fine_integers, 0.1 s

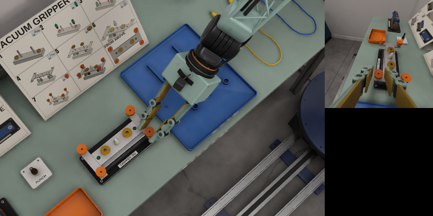R 878 -377 109, 70 0 -71, -1 -100 0, 37. Base. Camera 1113 -64 1301, -24 -27 -93, -75 66 0
87766,-37667,10873,29037,-88,11935,3702,0,0,0

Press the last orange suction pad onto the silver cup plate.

87790,-37658,10862,29041,-89,11926,3701,-2,-1,-4
